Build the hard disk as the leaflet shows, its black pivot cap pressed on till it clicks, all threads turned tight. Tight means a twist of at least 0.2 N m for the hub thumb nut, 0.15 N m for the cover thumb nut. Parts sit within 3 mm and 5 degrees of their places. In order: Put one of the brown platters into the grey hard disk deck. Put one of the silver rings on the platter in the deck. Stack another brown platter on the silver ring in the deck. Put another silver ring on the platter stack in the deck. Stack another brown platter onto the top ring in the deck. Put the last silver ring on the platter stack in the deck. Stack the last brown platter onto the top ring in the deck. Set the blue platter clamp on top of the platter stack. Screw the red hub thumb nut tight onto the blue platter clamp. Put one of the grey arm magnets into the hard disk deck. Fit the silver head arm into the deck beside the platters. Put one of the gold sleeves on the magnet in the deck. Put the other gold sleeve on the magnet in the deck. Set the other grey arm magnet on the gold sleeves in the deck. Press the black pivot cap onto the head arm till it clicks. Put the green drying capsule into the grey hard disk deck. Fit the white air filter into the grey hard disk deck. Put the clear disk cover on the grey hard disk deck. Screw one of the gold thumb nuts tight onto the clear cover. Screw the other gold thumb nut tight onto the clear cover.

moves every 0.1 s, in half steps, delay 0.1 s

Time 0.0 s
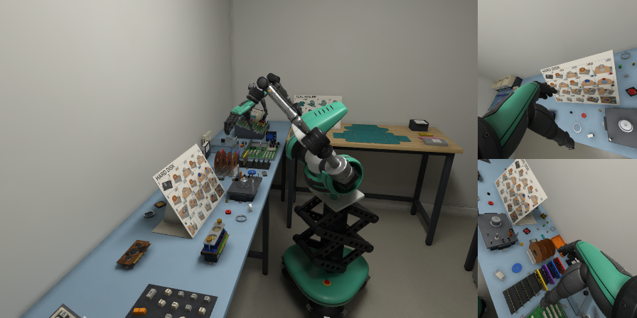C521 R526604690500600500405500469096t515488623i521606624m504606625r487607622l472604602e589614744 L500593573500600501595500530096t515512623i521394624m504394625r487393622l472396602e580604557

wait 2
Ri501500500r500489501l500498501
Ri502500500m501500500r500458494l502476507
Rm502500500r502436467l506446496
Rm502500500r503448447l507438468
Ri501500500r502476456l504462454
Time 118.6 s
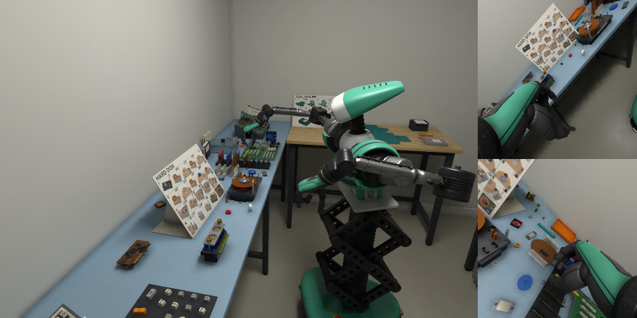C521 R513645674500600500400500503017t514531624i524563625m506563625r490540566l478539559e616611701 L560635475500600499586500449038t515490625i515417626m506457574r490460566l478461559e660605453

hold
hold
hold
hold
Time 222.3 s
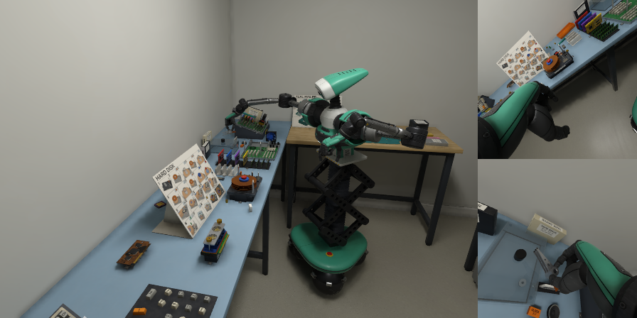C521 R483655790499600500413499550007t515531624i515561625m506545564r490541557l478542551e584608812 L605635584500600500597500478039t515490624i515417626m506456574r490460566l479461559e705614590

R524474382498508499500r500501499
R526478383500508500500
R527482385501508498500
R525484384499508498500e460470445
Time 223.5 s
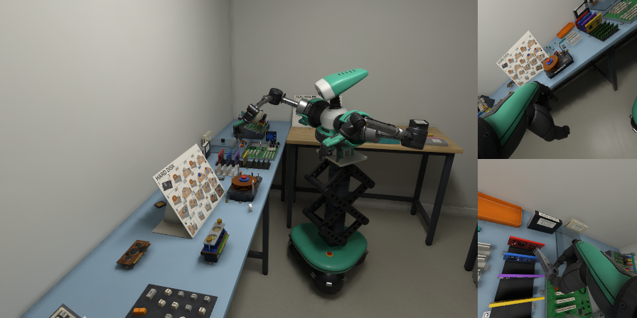C521 R498651717500600501424500565007t515531624i515561625m507545563r490543556l478542551e560595774 L605635584500600500597500478039t515490624i515417626m506456574r490460566l479461559e705614590

R503514488
hold
R499500502
hold
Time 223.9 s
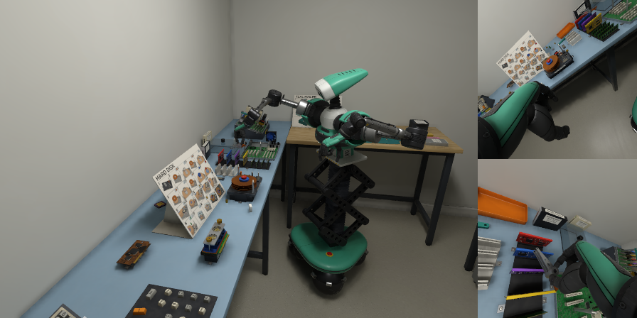C521 R499655712500600500425500566007t515531624i515561625m507545563r490543556l478542551e559597771 L605635584500600500597500478039t515490624i515417626m506456574r490460566l479461559e705614590

B500501499
B500505497
B500512493
B500518488
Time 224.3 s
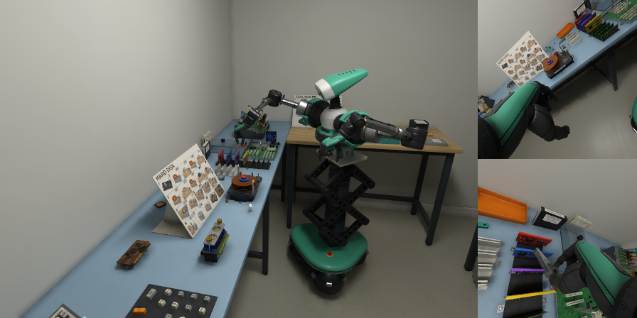C521 R500655712500600499425500566007t515531624i515561625m507545563r490543556l478542551e559597770 L604635583500600500597500477039t515490624i515417626m506456574r490460566l479461559e705614589

R502498494502500501500 B499524484
B499530480
R502498499 B500536477
B500541474
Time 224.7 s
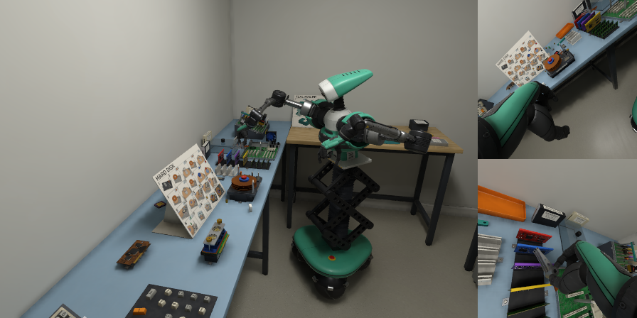C521 R504655710500600500429500570007t515531624i515561625m507545563r490543556l478542551e566597765 L602635575500600500596500472039t515490624i515417626m506456574r490460566l479461559e702614578

B500545471
B500549468
B500552466
B500555464
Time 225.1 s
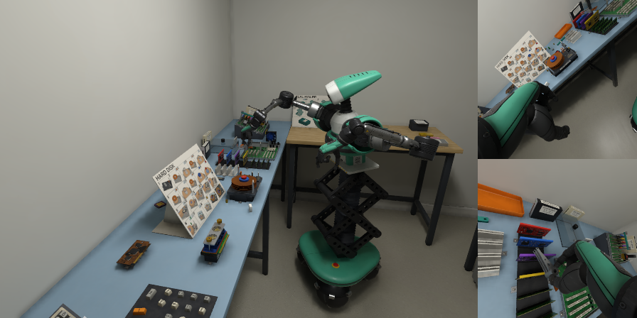C521 R510655704500600500435500576007t515531624i515561625m507545563r490543556l478542551e576597754 L596635561500600500593500463039t515490624i515417626m506456574r490460566l479461559e697614556

B500557462
B500558462
B501559462
B501560461
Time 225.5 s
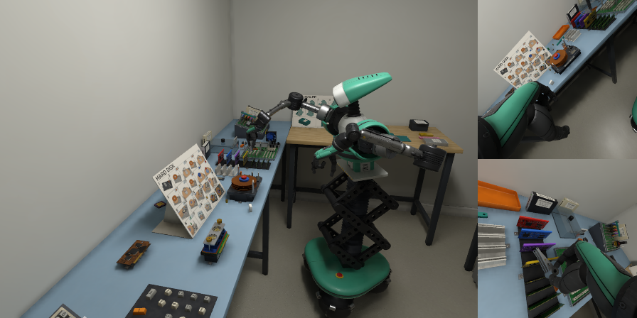C521 R518655696500600500444500583007t515531624i515561625m507545563r490543556l478542551e589597739 L587635545500600500588500453039t515490624i515417626m506456574r490460566l479461559e687614529

B500559461
B500557462
B500555464
B500553466
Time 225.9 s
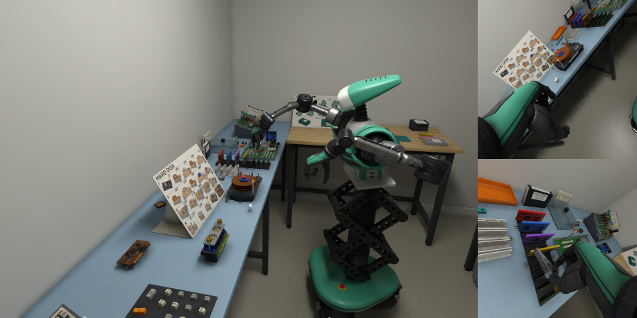C521 R525655687500600500454500589007t515531624i515561625m507545563r490543556l478542551e600597722 L575635529500600500582500443039t515490624i515417626m506456574r490460566l479461559e673614502

B500550468
B500546470
B500541473
B500536476
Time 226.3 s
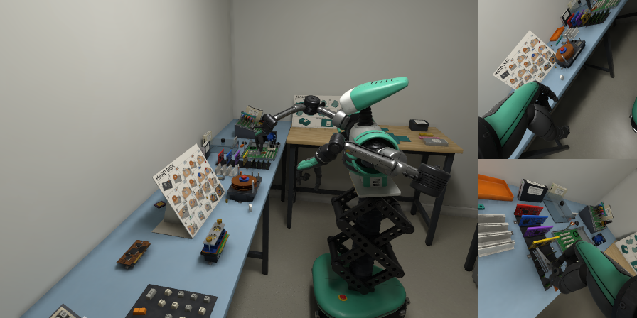C521 R529655679500600500463500593007t515531624i515561625m507545563r490543556l478542551e608597707 L565635517500600500577500436039t515490624i515417626m506456574r490460566l479461559e659614480

B500531480
B499526483
B499520487
B500514491
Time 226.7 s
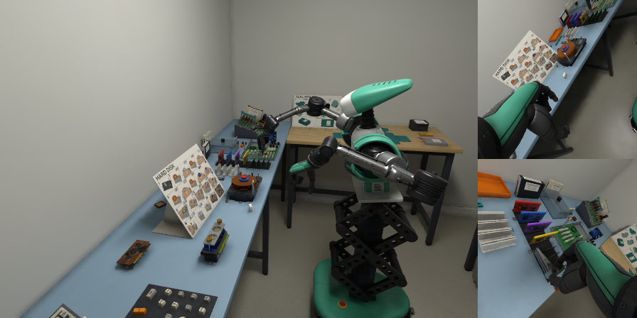C521 R532655675500600500468500595007t515531624i515561625m507545563r490543556l478542551e612597696 L558635510500600500573500431039t515490624i515417626m506456574r490460566l479461559e649614467

B500507496
hold
hold
hold
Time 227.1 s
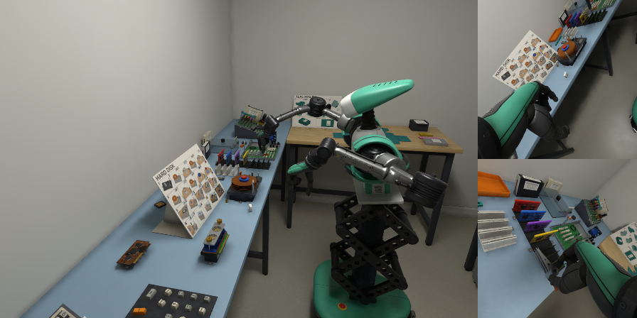C521 R532655674500600500469500595007t515531624i515561625m507545563r490543556l478542551e613597693 L556635509500600500572500431039t515490624i515417626m506456574r490460566l479461559e646614464

hold
hold
hold
hold
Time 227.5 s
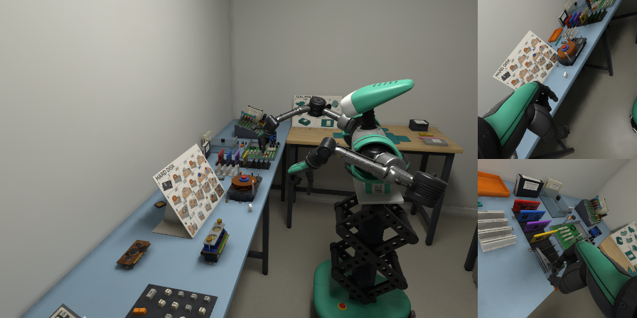C521 R532655674500600500469500595007t515531624i515561625m507545563r490543556l478542551e613597693 L556635509500600500572500431039t515490624i515417626m506456574r490460566l479461559e646614464

hold
R491496472500502500500
R481492443500504500500
R471482413500506500500
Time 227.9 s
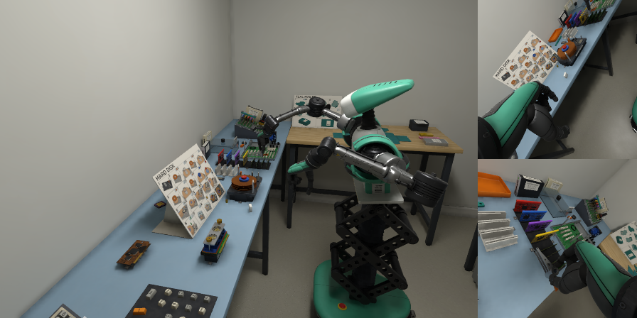C521 R531654670500600500470500595007t515531624i515561625m507545563r490543556l478542551e612597692 L557635510500600500572500431039t515490624i515417626m506456574r490460566l479461559e646614464

R464472394500508500500e443492417
R461470383500508500500e442488398
R462474381500508500500
R462486381500508500500
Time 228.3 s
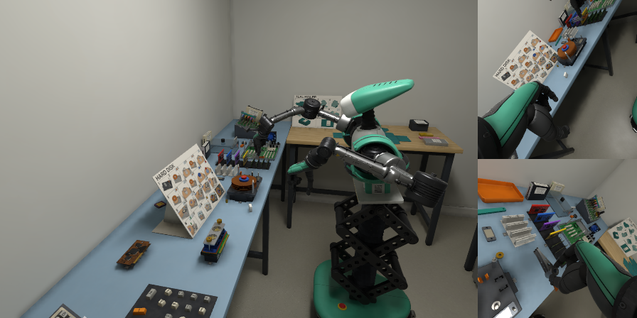C521 R523649647500600500476500597007t515531624i515561625m507545563r490543556l478542551e600595675 L556635509500600500572500431039t515490624i515417626m506456574r490460566l479461559e646614464

R464504388499508502500
R472530417499508502500
R484546454
R492538483499502502500e489536482
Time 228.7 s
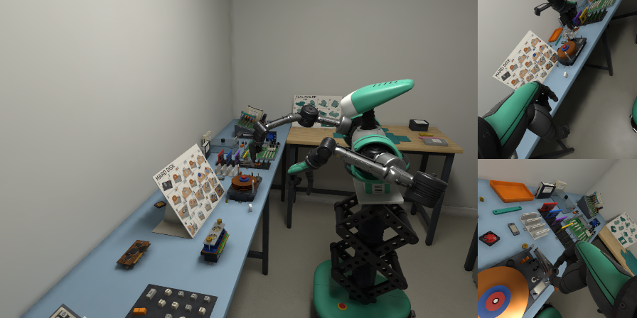C521 R517652626500600500482500598007t515531624i515561625m507545563r490543556l478542551e592600652 L556635509500600500572500431039t515490624i515417626m506456574r490460566l479461559e646614464

R499520498e492528500
R502508501e497510503
Re499504504
hold
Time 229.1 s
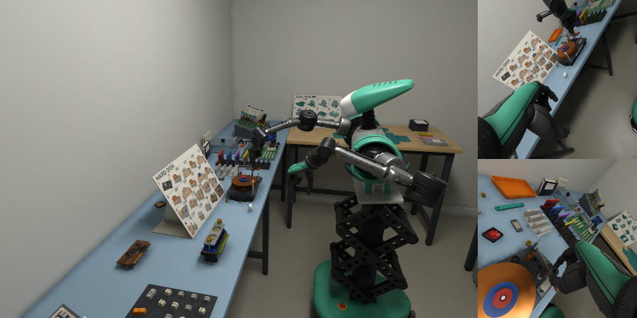C521 R516657625500600500482500598007t515531624i515561625m507545563r490543556l478542551e590605650 L556635509500600500572500431039t515490624i515417626m506456574r490460566l479461559e646614464

hold
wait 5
Rt500510498i502489497
R500498500
hold
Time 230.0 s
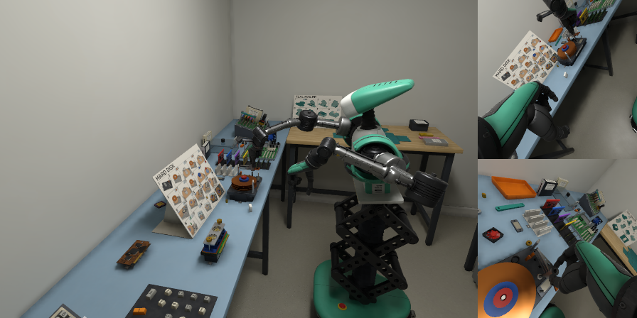C521 R516657625500600500482500598007t515531624i515561625m507545563r490543556l478542551e590606650 L556635509500600500572500431039t515490624i515417626m506456574r490460566l479461559e646614464

Rt500508497i501491497
Rt500505498i500495498
Rt500504499i500496499m500500502r500500501l501500501
R500502500502502501500t501504499m500499503r500500502l501499502
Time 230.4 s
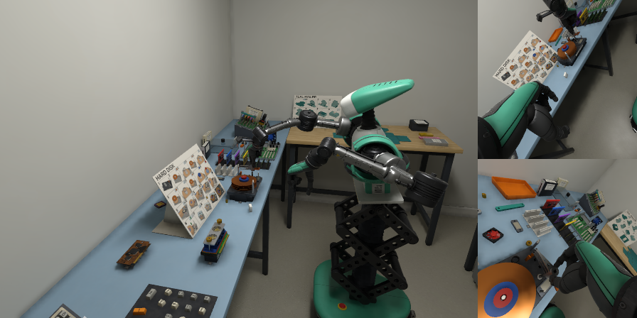C521 R516656625500600500482500598008t514531624i515561625m507545563r490543556l478542551e590606650 L556635509500600500572500431039t515490624i515417626m506456574r490460566l479461559e646614464

R501506498506504502500r500499503
R499508498506504502500l500499502
R499506498504504501500e498512491
R500504500e497516497
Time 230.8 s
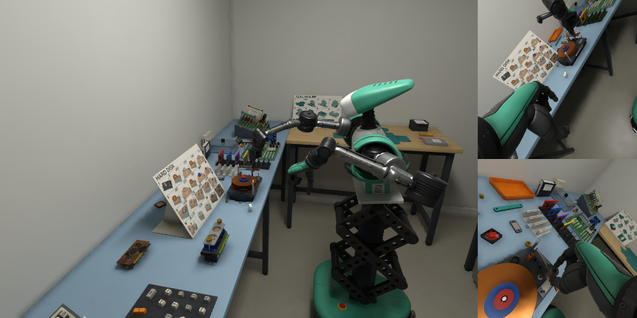C521 R516658625499600503484497599007t515530624i515562626m507544566r490542559l479541553e590606648 L556635509500600500572500431039t515490624i515417626m506456574r490460566l479461559e646614464

R502504501
R501504502
R500508500
R500510500
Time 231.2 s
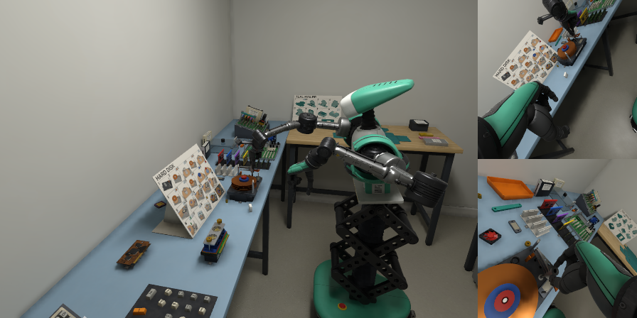C521 R516659625499600503485497599007t515530624i515562626m507544566r490541559l478540554e590609648 L556635509500600500572500431039t515490624i515417626m506456574r490460566l479461559e646614464

R501510498
R500510500
R500510500e501514504
R502510501e497518503
